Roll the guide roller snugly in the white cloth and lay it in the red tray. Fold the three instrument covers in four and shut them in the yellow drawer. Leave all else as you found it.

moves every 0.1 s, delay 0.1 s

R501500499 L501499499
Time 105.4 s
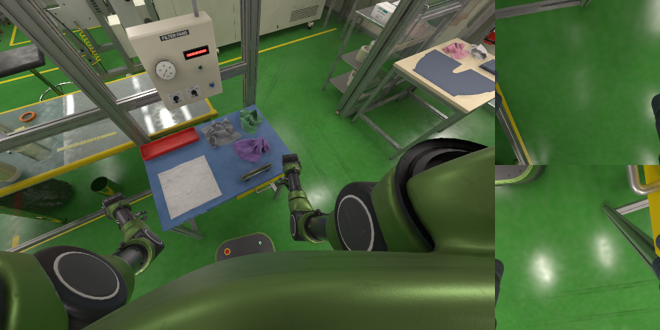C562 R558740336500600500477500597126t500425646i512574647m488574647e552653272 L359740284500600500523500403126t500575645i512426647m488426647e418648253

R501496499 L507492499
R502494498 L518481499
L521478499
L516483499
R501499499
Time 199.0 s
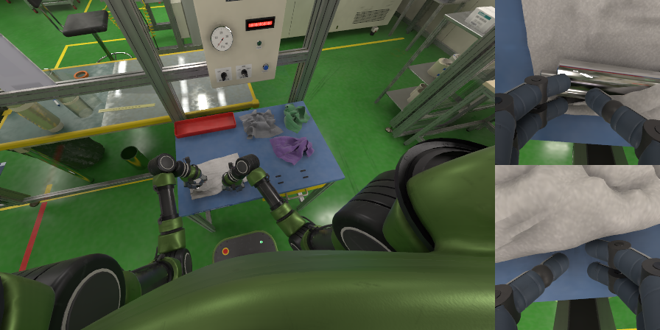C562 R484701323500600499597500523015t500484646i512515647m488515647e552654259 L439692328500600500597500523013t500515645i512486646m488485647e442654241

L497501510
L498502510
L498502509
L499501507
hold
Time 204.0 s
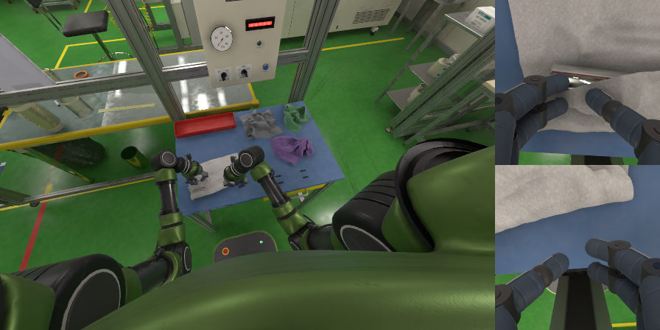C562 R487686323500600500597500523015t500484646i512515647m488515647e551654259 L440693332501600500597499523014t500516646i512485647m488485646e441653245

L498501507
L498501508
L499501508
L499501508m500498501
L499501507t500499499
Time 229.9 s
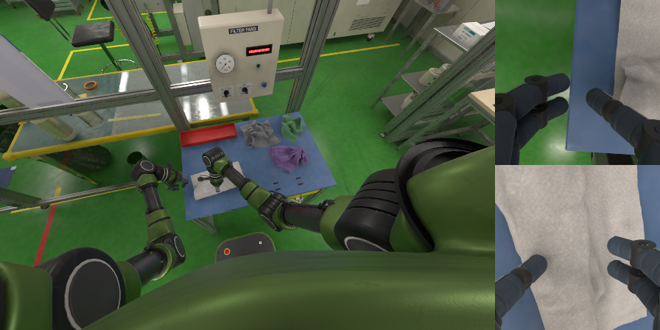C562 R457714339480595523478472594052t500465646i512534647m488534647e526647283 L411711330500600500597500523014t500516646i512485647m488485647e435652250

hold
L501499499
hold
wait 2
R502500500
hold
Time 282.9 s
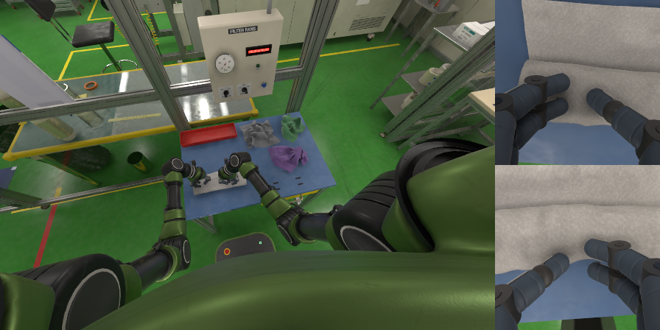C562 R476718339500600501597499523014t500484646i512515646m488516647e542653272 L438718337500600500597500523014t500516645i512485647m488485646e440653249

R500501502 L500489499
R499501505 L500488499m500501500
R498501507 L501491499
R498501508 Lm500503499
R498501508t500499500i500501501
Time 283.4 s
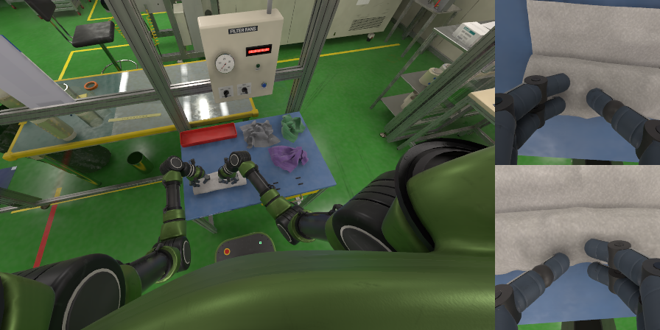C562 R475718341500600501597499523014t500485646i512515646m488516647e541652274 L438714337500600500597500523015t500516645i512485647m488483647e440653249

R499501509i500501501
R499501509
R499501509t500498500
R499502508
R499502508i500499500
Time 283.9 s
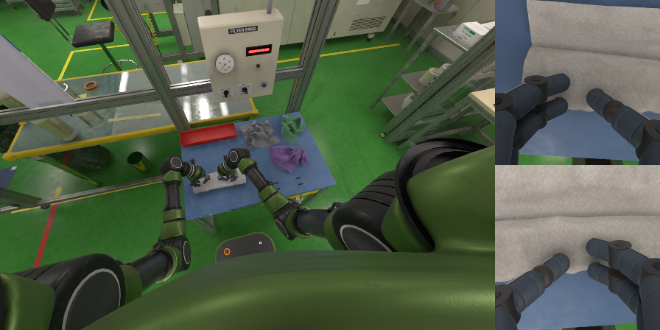C562 R474718345500600501597500523014t500485645i512516647m488516647e539651277 L438714337500600500597500523014t500516645i512485647m488485647e440653249

R498501509t500498501i500499499
R498501509
R498501509
R499501508
R499501508t500499501
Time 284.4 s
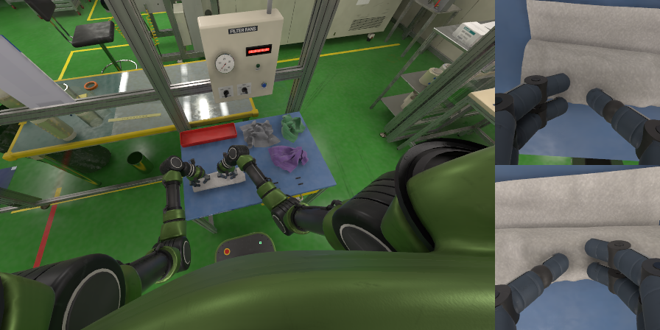C562 R473718349500600501597499523015t500483645i512515646m488515646e537650281 L438714337500600500597500523014t500516645i512485647m488485647e440653249

R499501508
R498501508t500501500
R498501508
R499501506m500501501
hold
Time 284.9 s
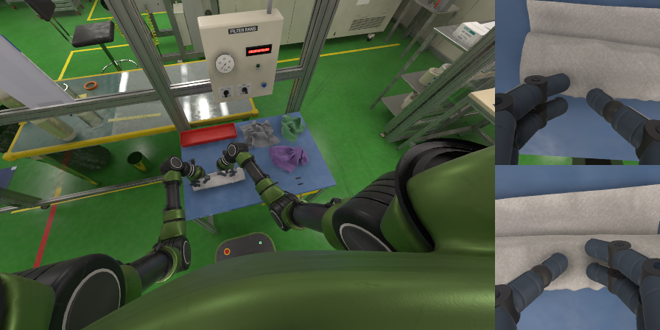C562 R472718352501600501597499523014t500483646i512515646m488514646e535649284 L438714337500600500597500523014t500516645i512485647m488485647e440653249

L500499499
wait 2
Rm500502502
hold
L500502500
L500505500
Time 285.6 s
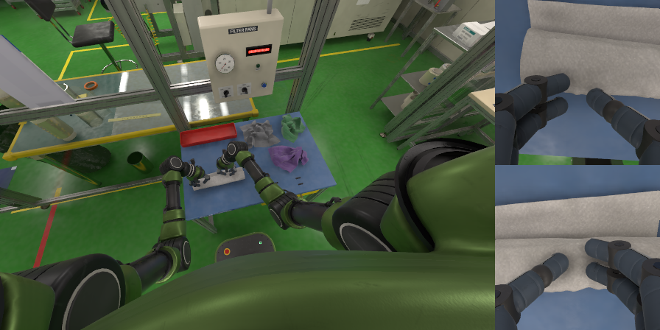C562 R472718353501600501597499523014t500484646i512515646m488514647e535649284 L438714337500600500597500523014t500516645i512485647m488485647e440653249

L500508500
Rm500503501 L501509500499499500500
L501507499
hold
hold
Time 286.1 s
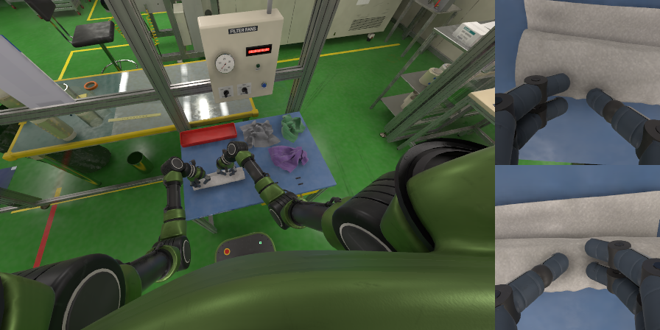C562 R472718353501600501597499523014t500484646i512515646m488514647e535649284 L438717337500600499597500524014t500516645i512485647m488485647e440653249

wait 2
Rm500503501
hold
L500501500
Rm500504501 Li500499500
hold
L501501499
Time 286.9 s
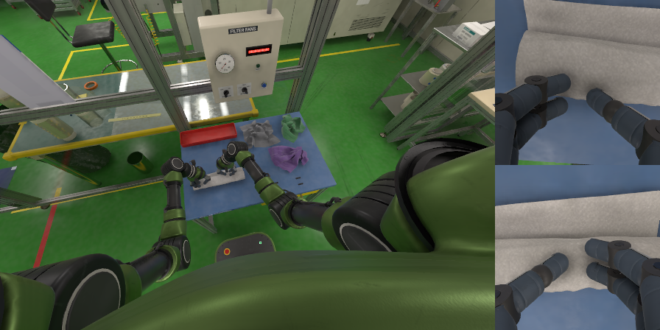C562 R472718353500600501597499523015t500484646i512515646m488515646e535649284 L438718337500600499597500524014t500517645i512485646m488485647e440653250

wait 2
R501497499 Li500499501
R501494499
R501490499 L500500502
R501489499m500499500 L499500505i500499501
R500491499m500498499 L498500508
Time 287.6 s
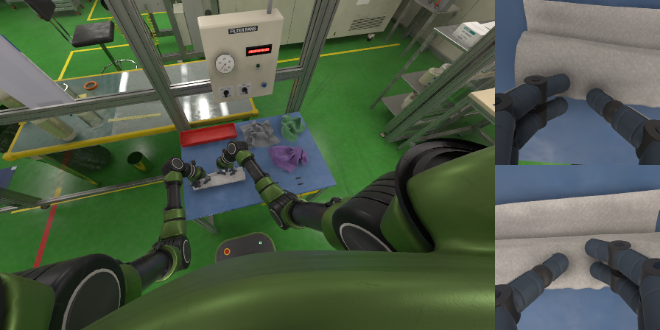C562 R472715353500600501597499523016t500484646i512515646m488518648e535649284 L437717338500600499597500524014t500516645i512485646m488485647e440653250

Rm500497499 L498501509
L498501509i500499501
L498501508t500500501
L498500508
L498501508
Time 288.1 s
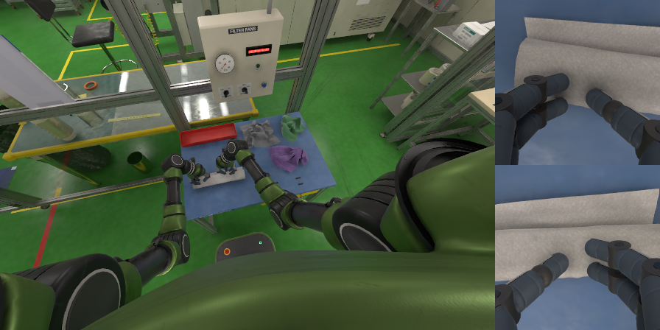C562 R472714353500600501597499523015t500484646i512515646m488515647e535649284 L437717342501600499597500524014t500516645i512484647m488485647e439652254

L498501508i500501499
L498501509
L498501508
L498501508
R501499499 L498501508
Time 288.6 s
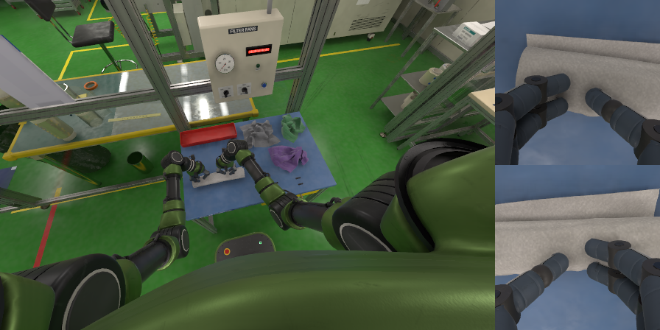C562 R472714353500600501597499523015t500484646i512515646m488515647e535649284 L436718346501600499597500524013t500516646i512485646m488485646e438650258

L498501508
L498500508
L498500508
L498500509m500499501
L498500508
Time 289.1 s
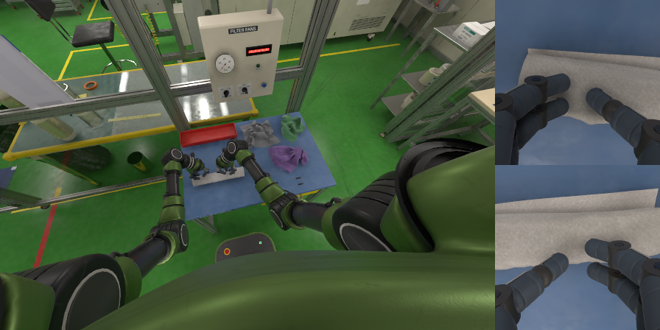C562 R472714353500600501597499523015t500484646i512515646m488515647e536649284 L435718349500600499597500524014t500516646i512485646m488486646e437649262

L499500505
hold
hold
Lm500498501
hold
hold
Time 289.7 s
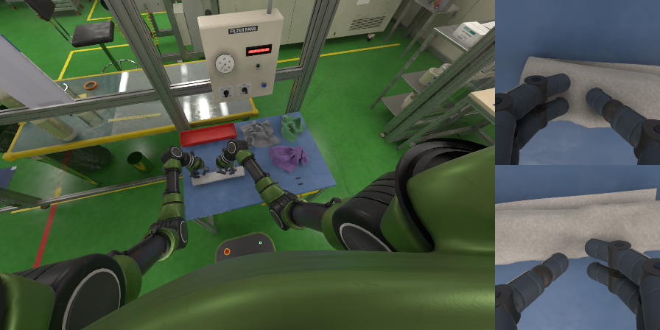C562 R472714353500600501597499523015t500484646i512515646m488515647e536649283 L434718351500600499597500524014t500516646i512485646m488485647e437649264

R503503500
R505507500499500501500
R505509500
R504508500 Lm500498501
R502505500
hold
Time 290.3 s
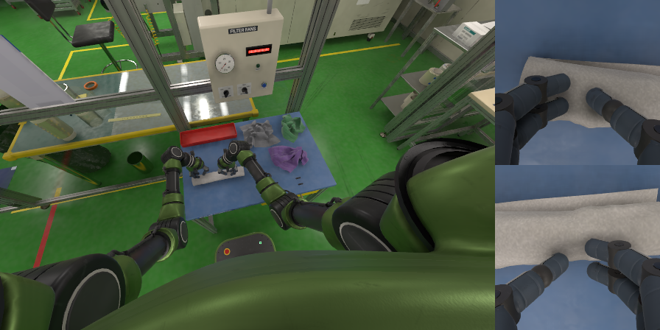C562 R474717353500600500597500523015t500484646i512515646m488515647e536649284 L434718351500600499597500524014t500516646i512485646m488485647e437649264

hold
R500500499
hold
Lm500497501
Ri500501501
hold
R500501499
hold
hold
R501502499
hold
hold
Lm500497501
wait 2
L500495500
R500501499i500502501 L500489500
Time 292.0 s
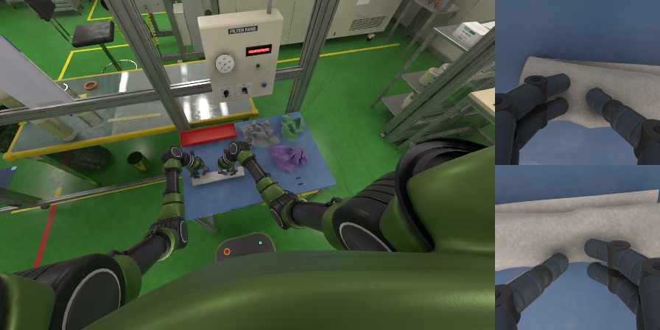C562 R474718353500600500597500523014t500484646i512514646m488515647e536649284 L434718351500600499597500524014t500516646i512485646m488485647e437649264

R500501501 L500485500m500497501
R499501504 L501484499m500501499
R499501506 L501488499m500502499
R498501508
R498501508
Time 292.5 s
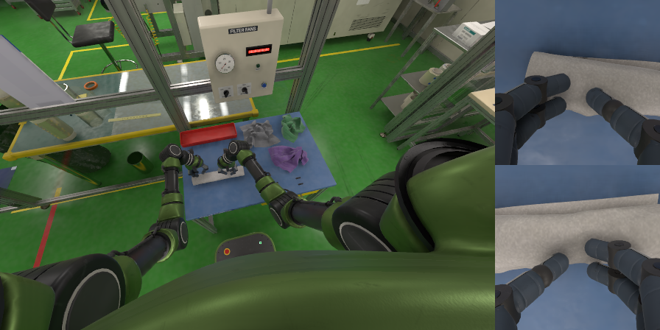C562 R473718355500600500597500523014t500484646i512515646m488515647e535649286 L434713351500600499597500524014t500516646i512485646m488484647e437649263

R498501508
R499501508i500501501
R499501508
R499501508
R499501507i500499499
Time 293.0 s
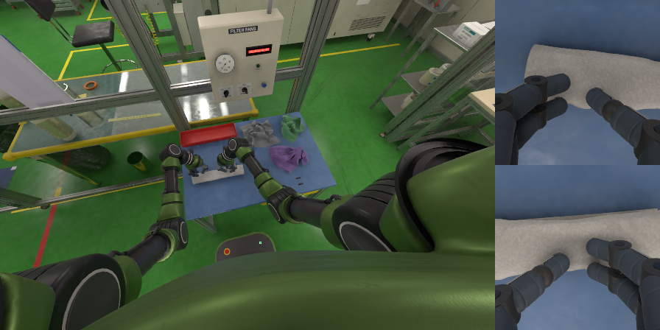C562 R472718358499600500597501523014t500484645i512516648m488515647e533647289 L434712351500600499597500524014t500516646i512485646m488484647e437649263

R499501508
R499501508t500499500
hold
hold
hold
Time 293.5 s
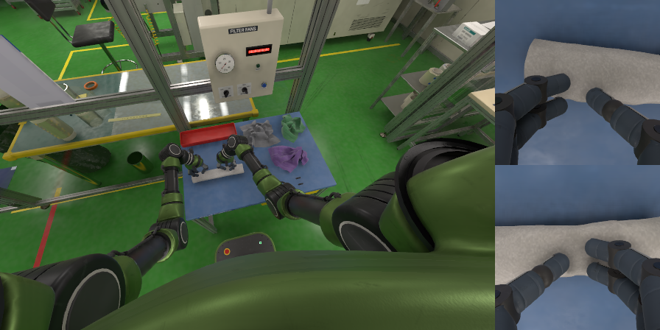C562 R472718361499600500597501523014t500484645i512515646m488515646e532646292 L434712351500600499597500524014t500516646i512485646m488484647e437649263

Rt500499501
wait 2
L499498498503507501500t500508499i500492500m500492500
L497497497506513502500t500516499i500483500m500484500
L495496496508519503500t500524500i500476500m500476500
L495496496508520503500t500521500i500479500m500479500
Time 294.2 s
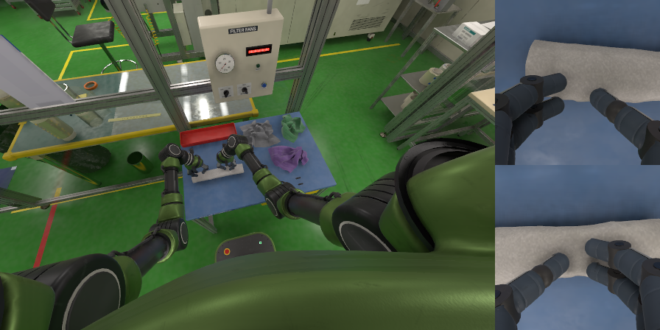C562 R472718361499600500597501523014t500484646i512515646m488515646e532646292 L434712351499600503599500515033t500526645i512476647m488475647e437649262

L495496496508520503500i500486500
L495496496508520503500
L495497496508520503500t500502500
L495496496508520503500
L495496496508520503500
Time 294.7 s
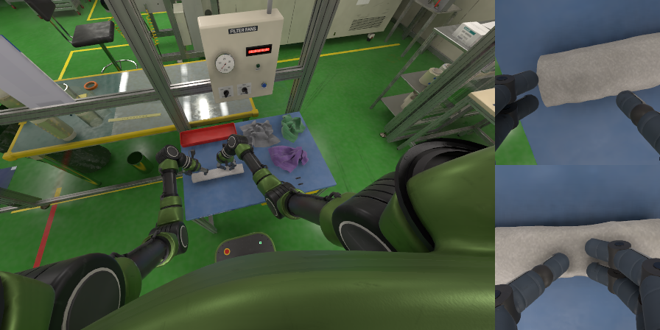C562 R472718362499600500597501523014t500484646i512515646m488515646e532646292 L431710350498599516599504487067t500543645i512458647m488458647e437650259

L495496496508520503500
L495497496508520503500
L496497497507520503500
L497498498506520504500
L498499499505520506500
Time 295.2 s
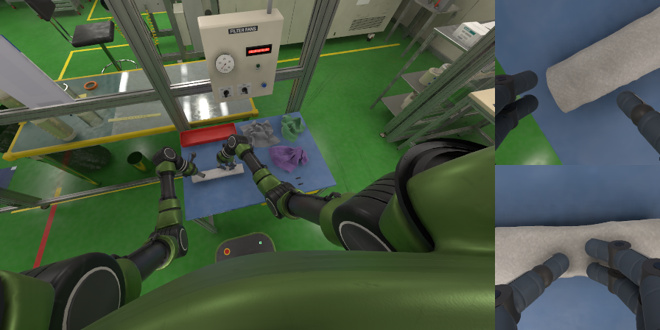C562 R472718362499600500597501523014t500484646i512515646m488515646e532646292 L429709349500596527591512460068t500543646i512458647m488458647e437651257

L500500499504520507500
Rt500498500 L501500499503520508500
L502500499503520508500
L501500500503520508500
L501501500504520507500
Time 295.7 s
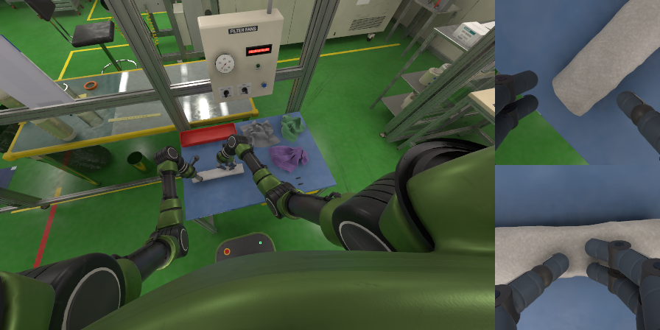C562 R472718361500600500597501523014t500483645i512515646m488515646e532646292 L429709349499594533571524434068t500543646i512458647m488458647e438651258

Rt500499501 L501501500503520507500
L502501499503520507500
Rm500501501 L502501499503520508500
L502501499504520508500
L501501499504520508500
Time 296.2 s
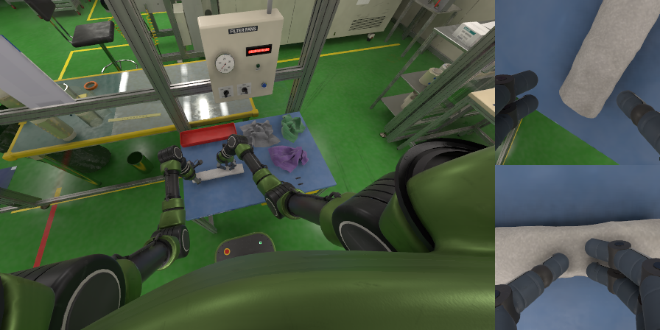C562 R472718362500600500597501523014t500484645i512515646m488515647e532646292 L429710349499593538549533419068t500543646i512458647m488458647e439651257

L501502500503520508500
L501504500502519507500
L503507501500515504500
L503509501496509502500
L504512502493504500500
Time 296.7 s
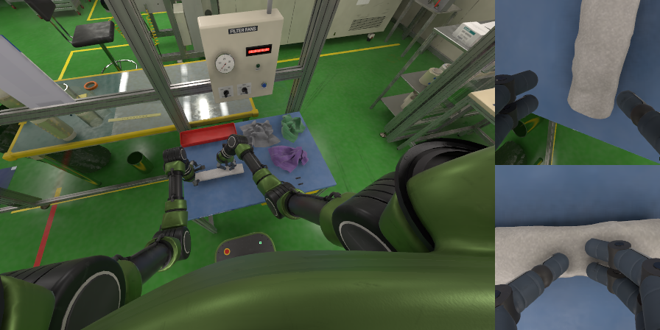C562 R472718362500600500597501523014t500484646i512515646m488515647e532646292 L430712349502592540523538410068t500543646i512458647m488458647e440651258

Rm500502500 L504513502491501499500
L504515502491500498500
Rt500499501 L504514502491500498500
L504514501492500498500
L504512502492500498500
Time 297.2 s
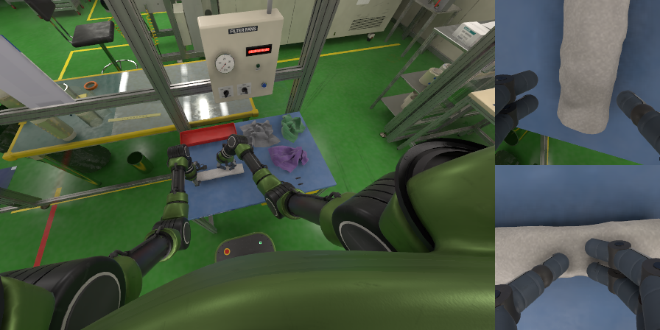C562 R472718362499600500597501523014t500484646i512515646m488515646e532646292 L431718350504596529522527406068t500543646i512458647m488458647e439648267

L504512501493500499500
Rt500499500 L504511501493500499500
L503511500493500500500
L503510500494500500500
Rm500501500 L502506500496500500500
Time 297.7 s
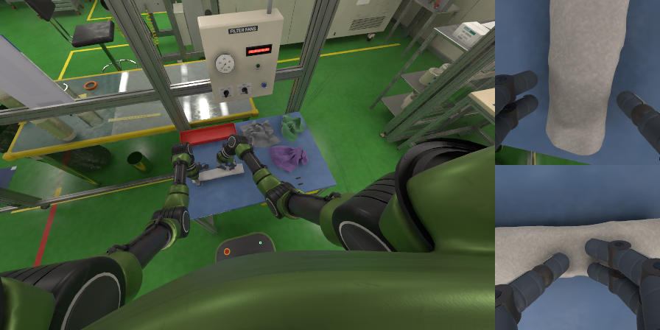C562 R472718361499600500597501523014t500484645i512515646m488515646e532646292 L433723350505598519522517404068t500543646i512458647m488458647e438644275

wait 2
R501501499
Rt500498501m500500501
hold
R501498499 L501500499
R502493499
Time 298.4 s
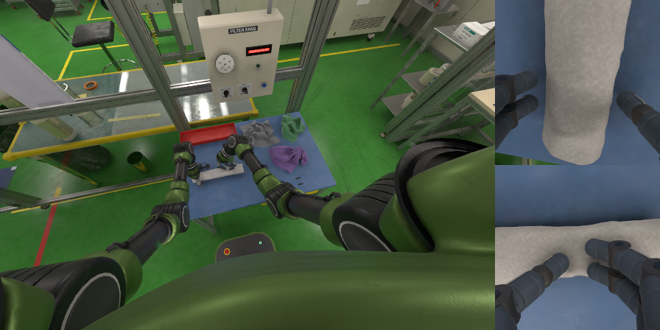C562 R472718362499600500597501523014t500484646i512515646m488515647e532646292 L433724351506599516522514404068t500543646i512458647m488458647e438643276

R505488499t500499500
R508485499 L501499499
R514484497501500500500t500501499 L503499500
R521485494503500500500 L505499500
R528486492505500501500m500500499 L506499501
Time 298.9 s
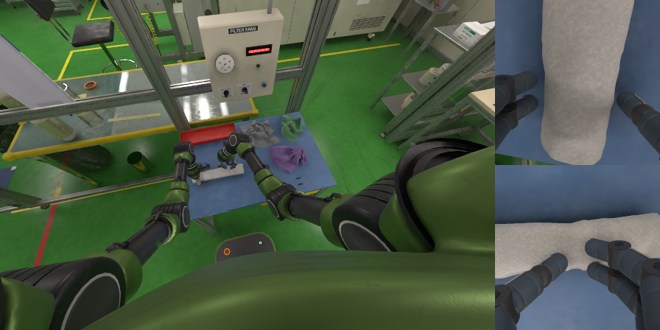C562 R475713361500600500597500523015t500483646i512515646m488515647e535647289 L434725350506599516522514404068t500543646i512458647m488458647e438643276

R534487491506500501500 L507499501
R538487491506500501500 L508499501
R539487490506500501500 L508499501
R539488489506500501500 L508499501
R538489487506500501500 L509499501
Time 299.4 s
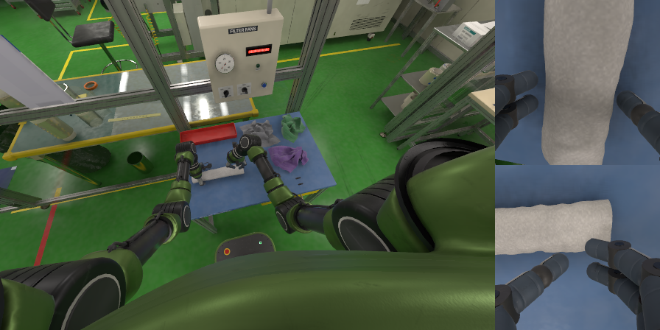C562 R490707358497600510597500523015t500484645i512515646m488515646e543652277 L437725351506599516522514404068t500543646i512458647m488458647e439643277

R537490484506500500500 L510500501
R536491481505500500500 L512500502
R535493478504500500500 L512500502
R534494477503500501500 L513499502
R534495475503500501500 L514500502
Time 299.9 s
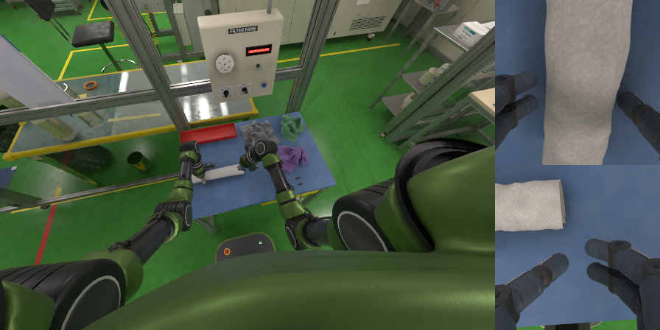C562 R504704351496599516597500523015t500484645i512515646m488515646e550654263 L441725352505599516522514404068t500543646i512458647m488458647e441643278

R533495475503500501500 L515500503
R533495474503500500500 L514500503
R533495474503500500500 L514499503
R533495474503500500500 L514500502
R533495475503500500500 L514500502
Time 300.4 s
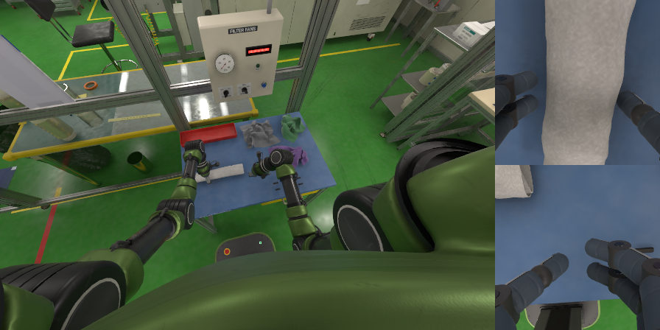C562 R518702341495598521597500523015t500484645i512515646m488515646e553653247 L446725354505599516522514404068t500543646i512458647m488458647e443642280

R533495475503500500500 L514500502
R533495475503500501500 L514499503
R527496478503500501500 L512499502
hold
hold
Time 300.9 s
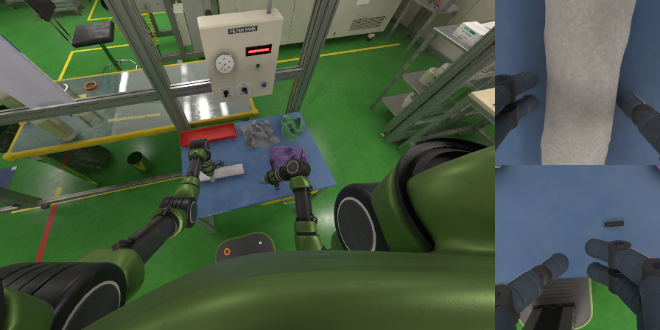C562 R531700332494597525597500523015t500484645i512515646m488515646e551651235 L452725355505599516522514404068t500543646i512458647m488458647e444641281

R501499498
hold
hold
L500499499499499500500t500496500i500504500m500504500
L500498499497499501500t500488500i500512500m500512500
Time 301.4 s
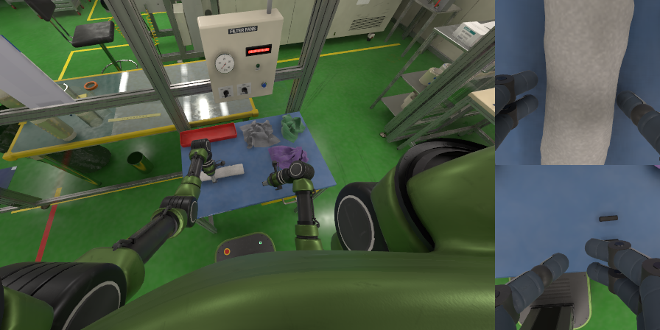C562 R532700331494597525597500523015t500484645i512515646m488515646e551651235 L452725355506599516522514404068t500543646i512458647m488458647e444641281

R500500499 L500497499496499502500t500488500m500512500
L500497499496499502500t500488500i500512500m500512500
Lt500495500i500503500m500504500
Lt500486497i500511498m500511498
Lt500473490i500521494m500521494
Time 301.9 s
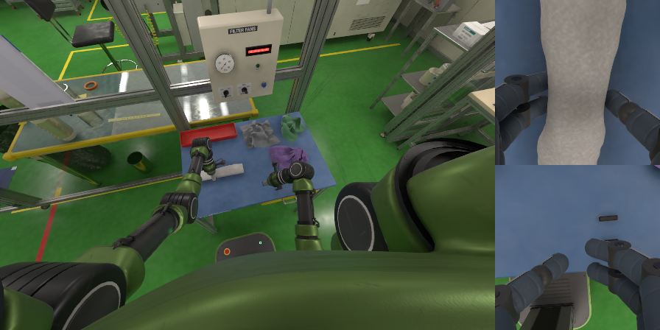C562 R531700331494597525597500523015t500484645i512515646m488515646e551651235 L452725355503599511524510403042t500530646i512471647m488471647e445639284

Lt500464484i500529490m500528490
hold
hold
hold
hold
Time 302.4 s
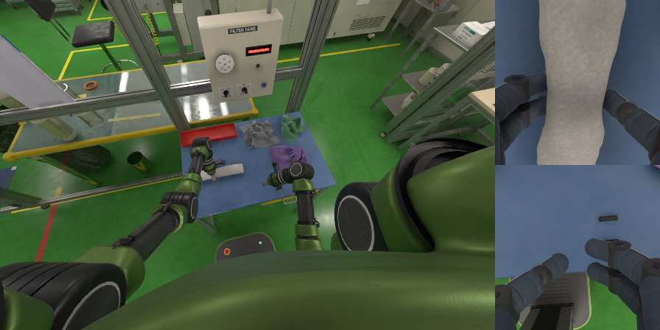C562 R532700331494597525597500523015t500484645i512515646m488515646e551651235 L452725355503599511524510403040t500528645i512471647m488471647e445639284

Lt500490498i500509498m500509498
Lt500477492i500519495m500519495
Lt500466484i500529490m500529490
hold
hold
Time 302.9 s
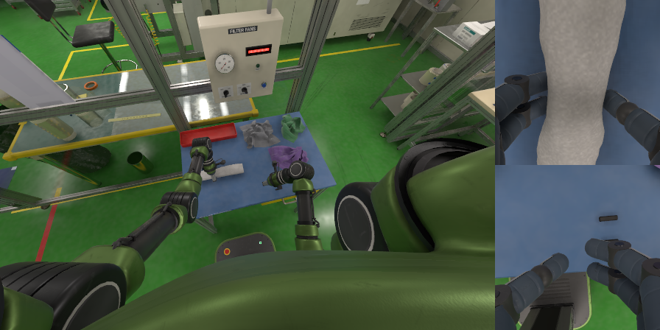C562 R532700331494597525597500523015t500484645i512515646m488515646e551651235 L452725355503599511524510403040t500528645i512471647m488471647e445639284

Lm500529490
L500496499501500501500
L499490499503501502500
L497485498505501502500
L494482498506501502500t500467485
L488481497507500502500
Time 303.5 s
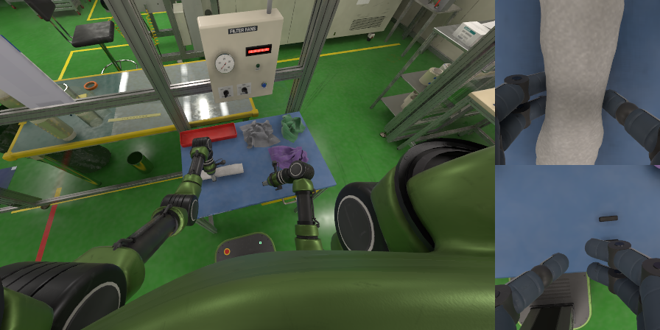C562 R532700331494597525597500523015t500484645i512515646m488515646e551651234 L452722355502599515523514404040t500528644i512471647m488470647e445642279

L482480497507500502500
L476482496507500502500t500507505i500498502m500498502
L472483496507500502500t500506507i500499503m500500503
L469483497507500502500t500500503i500503501m500504500
L468485496507500502500t500513504i500490503m500491503
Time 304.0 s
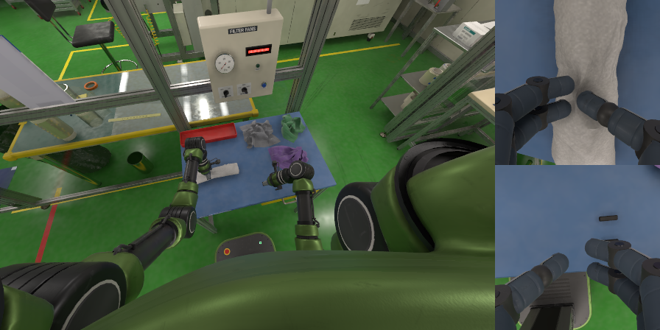C562 R532700331494597525597500523015t500484645i512515646m488515646e551651235 L443714355499597524522524406007t500512642i512488644m488487644e442646271

L467485497507500502500t500514504
L472488497506500502500
L482492498m500494501
hold
hold
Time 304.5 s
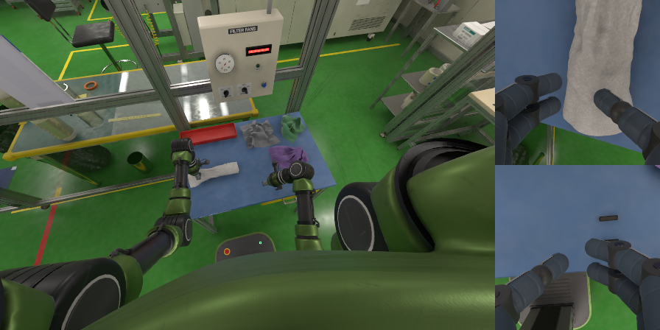C562 R532700331494597525597500523015t500484645i512515646m488515646e551651235 L432710354497595532522532408029t500524645i512478647m488478647e440648267

hold
hold
B501500500
B507498500
B518494500
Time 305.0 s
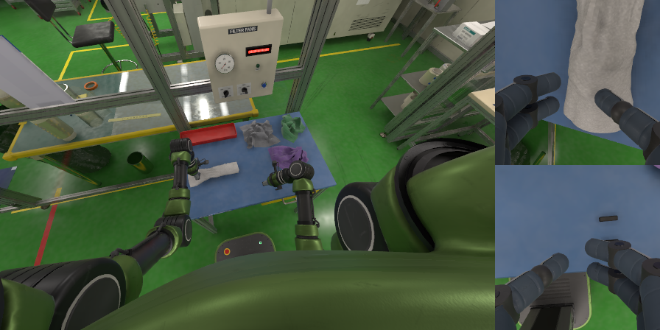C562 R532700332494597525597500523015t500484645i512515646m488515646e551651236 L432709355497595532522532408029t500524645i512477647m488477647e440648267

B530490500
B541486500
B549484500
B555482500
B557482500
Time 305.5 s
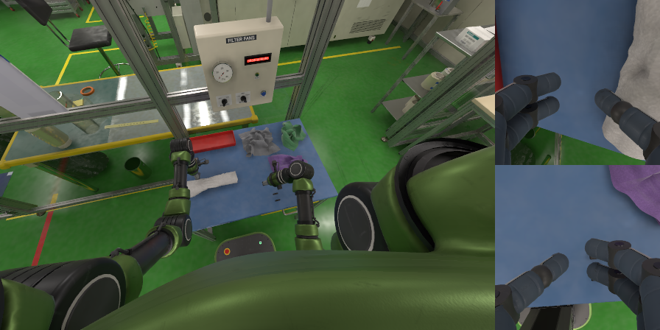C562 R531700331494597525597500523015t500484645i512515646m488515646e551651235 L432709354497595532522532408029t500524645i512477647m488477647e440648267

B557481500
B554482500
B549484500
B542487500
B533490500
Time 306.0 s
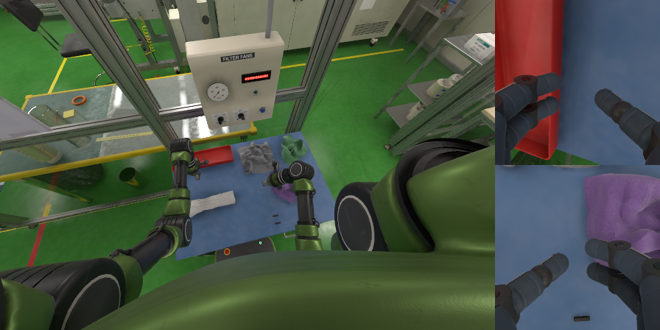C562 R531700330494597525597500523015t500484645i512515646m488515646e551651233 L432710353497595532521532408029t500524645i512477647m488477647e440648265

B521493501
B509497500
hold
hold
hold
